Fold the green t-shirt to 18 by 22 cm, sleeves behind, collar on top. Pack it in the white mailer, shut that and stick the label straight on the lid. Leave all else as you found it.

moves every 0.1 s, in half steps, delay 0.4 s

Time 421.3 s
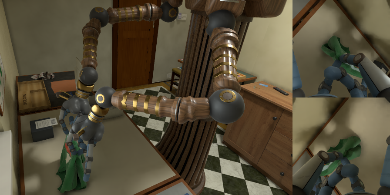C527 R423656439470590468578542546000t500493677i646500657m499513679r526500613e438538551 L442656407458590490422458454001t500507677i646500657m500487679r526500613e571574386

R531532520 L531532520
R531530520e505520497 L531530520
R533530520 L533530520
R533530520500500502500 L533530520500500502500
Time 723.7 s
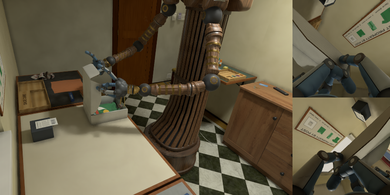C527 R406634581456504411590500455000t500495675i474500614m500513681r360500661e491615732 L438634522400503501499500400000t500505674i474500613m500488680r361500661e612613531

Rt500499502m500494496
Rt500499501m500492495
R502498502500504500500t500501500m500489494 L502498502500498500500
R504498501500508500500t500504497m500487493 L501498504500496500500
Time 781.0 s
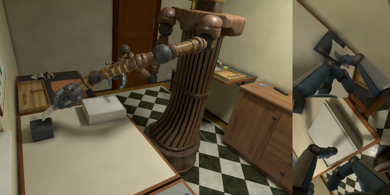C527 R451661596478584451580545540075t500472679i474500614m500567679r360500661e528673676 L381660502425559470449419470000t500505675i474500613m500490679r361500661e530574523

Rt500508499
Rm500494502
Rt500503499m500494502
Rm500494501
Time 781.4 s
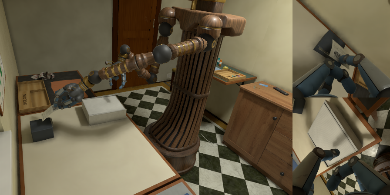C527 R451661596478584451580545540057t500483680i474500614m500560681r360500661e528673676 L381660502425559470449419470000t500505675i474500613m500490679r361500661e530574523

Rt500503498m500494501
Rm500494501
Rt500503498m500494501
Rm500494501
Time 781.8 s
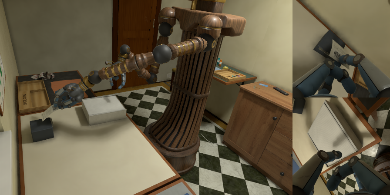C527 R451661596478584451580545540044t500490679i474500614m500553684r360500661e528673676 L381660502425559470449419470000t500505675i474500613m500490679r361500661e530574523

R497498507500502498500m500494501 L507496505
R491498515499504496500m500494501 L512494510
R486498520497504493500m500494501 L516492513500498498500
R483498525497506493500m500494501 L520490514
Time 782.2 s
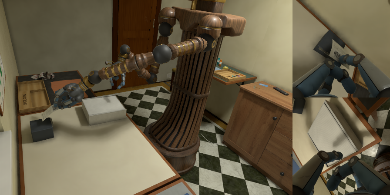C527 R451661596478584451580545540034t500493677i474500614m500547685r360500661e528673676 L381660502425559470449419470000t500505675i474500613m500490679r361500661e530574523

R478498532498510491500m500493500 L523488519500500498500
R473498534498510487500m500492499 L526488521
R469500537499512485500m500490498 L530486524503500496500e510478490
R466500540497512485500m500490498 L532486526e508474491
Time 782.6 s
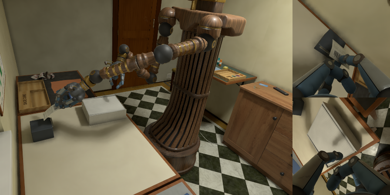C527 R449661599479584450582542538027t500493677i474500614m500540686r360500661e527673676 L384659504426559470449420469000t500505675i474500613m500490679r361500661e532572521

R471498533498510489500m500490498e473492503 L528486524501500496500e507482493
R479498525498510489500m500490497e466496518 L525492519e505490495
R482498521498510491500m500490497e464498528 L521492518500500498500e502492498
R480498521498508491500m500489496e463496532 L521492516500500498500
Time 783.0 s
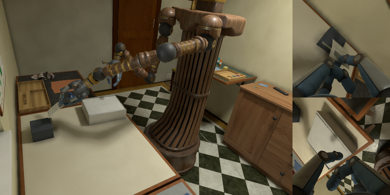C527 R443661606483585451589535530018t500493677i474500614m500531685r360500661e523672675 L389656508427561470447421468000t500505675i474500613m500490679r361500661e536567517

R477500522498508489500m500490497e461492533 L523492521503500496500
R477500524498510487500m500492497e461492531 L526492523503498496500
R473498523497512485500e460490529 L530492526501498496500
R471498523497514485500e458490527 L533494529501500496500
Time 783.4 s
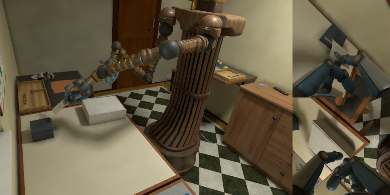C527 R437661612486586450593528523006t500493677i474500614m500519682r360500661e516671680 L394654512428562470446422468000t500504675i474500613m500490679r361500661e538564515

R470500521497514485500e461488521 L535496529
R471500515495514483500e464486516 L537498529501500496500
R471498511495516483500e468486508 L535498531
R474498507497516483500e471486503 L535498531502502498500
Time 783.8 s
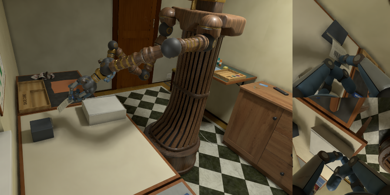C527 R432661617491586450597518514000t500493677i474500614m500511680r360500661e507669687 L400653517429564470444424467000t500504675i474500613m500490679r361500661e541560513

R475498501497514483500e472486499 L535498531502502498500
R478498496497514485500 L535498531500502498500
R479500494499516485500 L534500533500502498500
R480500490503516484500e471484494 L534500533
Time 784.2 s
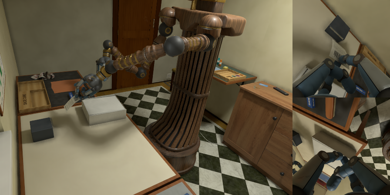C527 R425661620496586449600506502000t500493677i474500614m500511680r360500661e501666689 L408653524431566471443425467000t500504675i474500613m500490679r361500661e544558510

R480500488505516485500e466480496 L534500533502502498500
R480502486505516487500e469480492 L534500533503502496500
R481502484505516487500 L534500533
R481504480505516487500 L534502533500500498500
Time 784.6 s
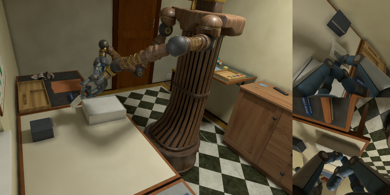C527 R420662618501585448599493490000t500493677i474500614m500511680r360500661e495663688 L415653531431567473442426467000t500505675i474500613m500490679r361500661e547558508

R480504478505516487500e469478490 L534502533500502498500e500498500
R483506474505516485500 L534502535500502498500e502494498
R483506474505516487500 L534502535500502498500
R483506470505516487500 L532504535
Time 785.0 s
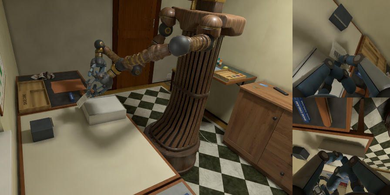C527 R415663615505587451596482478000t500493677i474500614m500511680r360500661e489659686 L423653538432568474440427467000t500504675i474500613m500490679r361500661e549557506

R484506466505518487500 L532504535502502498500
R485508462505516487500 L532504535503502496500e498502502
R485508461505516487500 L532504535e493498505
R485508459505516487500 L532504535e493502505
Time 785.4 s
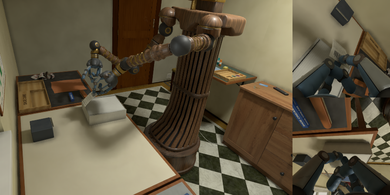C527 R411664609509588453590472466000t500493677i474500614m500511680r360500661e484654683 L430654546432569475439428467000t500504675i474500613m500490679r361500661e551557506

R489506459504514489500 L531506532500502498500
R491504462504514489500 L527506530
R494504466502512490500 L522504525
R495504471501508494500 L518504522500500498500
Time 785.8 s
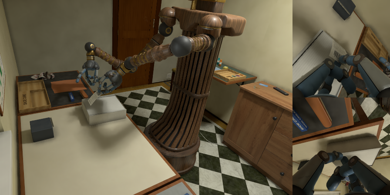C527 R407667600514588455581464454000t500493677i474500614m500511680r360500661e479649677 L437656553433570477438429467000t500504675i474500613m500490679r361500661e551557506

R496504477501506496500 L515502517
R497502483501506496500 L512502514
R500500490500504498500 L506500509
R503498496500502500500
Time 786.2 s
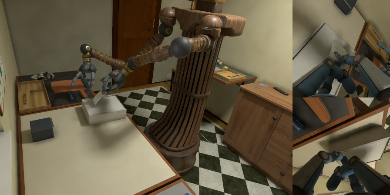C527 R405668592518588456573458445000t500493677i474500614m500511680r360500661e476645671 L442657559433571477437430467000t500504675i474500613m500490679r361500661e550559506

R502498500 L502498500
hold
hold
hold
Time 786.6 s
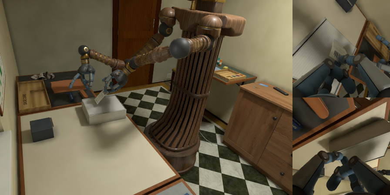C527 R404669588519588457570457443000t500493677i474500614m500511680r360500661e475643670 L444658561434571477436430467000t500504675i474500613m500490679r361500661e550559506

hold
L500500500
Le495498503
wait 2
R502498500
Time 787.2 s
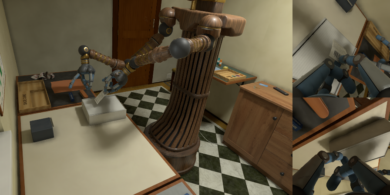C527 R404669588518588456570457443000t500493677i474500614m500511680r360500661e475644670 L444658561434571477436430467000t500504675i474500613m500490679r361500661e550560506

R505498497 L500502500
R508500491 L500506500
R509502487 L500510500
R511502486 L500512500502502500500
R511502486 L502512502
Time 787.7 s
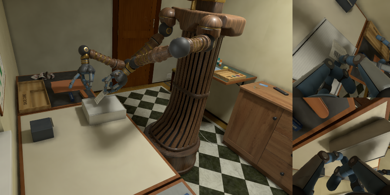C527 R404669588518588456570457442000t500493677i474500614m500511680r360500661e475644670 L443658561434571477436430467000t500504675i474500613m500490679r361500661e549559506

R511502486 L502512502
R509502485 L500514502
R509502485 L500512500
R509502487 L500510500
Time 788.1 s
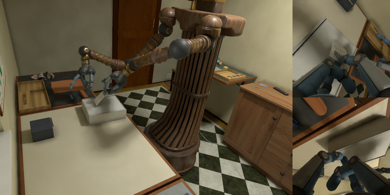C527 R406670585519588457570457443000t500493677i474500614m500511680r360500661e476644668 L443661561434572478436431467000t500504675i474500613m500490679r361500661e550562506

R508500489 L500508500e493506505
R508500491 L504506503
R510500492 L506502503
R513502486502500498500 L507504503
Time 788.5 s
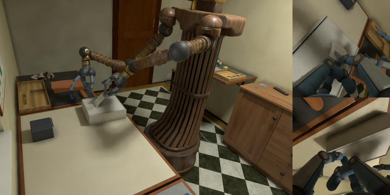C527 R408671582518588457570457443000t500493677i474500614m500511680r360500661e477644667 L443664561433572479436431467000t500504675i474500613m500490679r361500661e549564506

R516502479 L509506504500500498500
R521502474 L509508506
R524502472 L509508506
R524502472500502498500 L509510506
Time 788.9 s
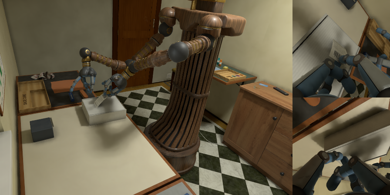C527 R409671579519588457570457442000t500493677i474500614m500511680r360500661e477643665 L443665561433571479436431467000t500505675i474500613m500490679r361500661e549565506

R524502472 L509510504
R526502472 L507510503
R525502474502500500500 L507510505
R525502474 L509510506500500498500e495506503
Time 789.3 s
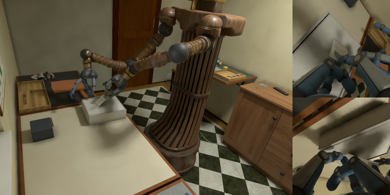C527 R413672573519589458569457442000t500493677i474500614m500511680r360500661e479643663 L445667562434572479435431467000t500504675i474500613m500490679r361500661e549567506

R527502475502498498500 L509510506e495504503
R527504477 L507510505e495506503
R525502476 L505512505500500498500
R525504474 L506512503
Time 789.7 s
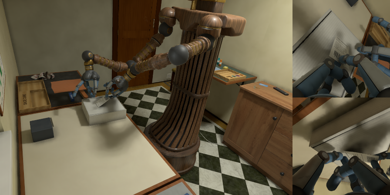C527 R419673567520589459568457441000t500493677i474500614m500511680r360500661e481644660 L446670563434572479435431467000t500504675i474500613m500490679r361500661e549569506

R525502474 L506512503
R525502478 L504510503502500498500
R522502480 L502508502
R517502485 L502506502
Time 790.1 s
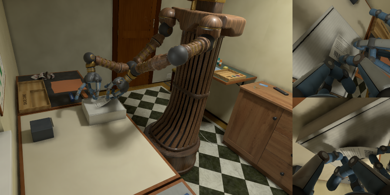C527 R424674561521589460569458441000t500493677i474500614m500511680r360500661e483644657 L447673563435573479434432467000t500504675i474500613m500490679r361500661e549570507

R512502492 L504506503
R507500497
hold
hold
